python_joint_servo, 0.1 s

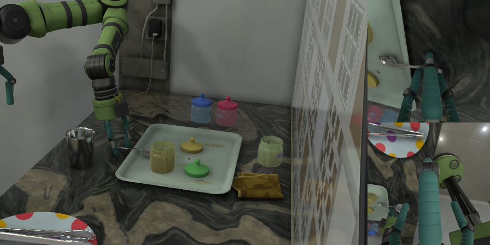R joints 103 4 -79 73 -81 105 -108, 475 40 242, 0 0 -100, 0 -100 0, 102. L joints 23 99 -46 132 66 -67 28, 332 409 19, 16 15 -98, -27 -94 -19, 38. Torso joints 723. Camera 1416 -116 594, -76 52 -38, 55 84 5
right.servo_j([1.798, 0.065, -1.378, 1.271, -1.410, 1.832, -1.893])
right.gripper.move(0.102)
left.servo_j([0.397, 1.719, -0.798, 2.311, 1.158, -1.169, 0.495])
left.gripper.move(0.038)
torso.move(0.723)

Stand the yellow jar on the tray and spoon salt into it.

left.servo_j([0.397, 1.719, -0.798, 2.310, 1.159, -1.169, 0.494])
left.gripper.move(0.000)
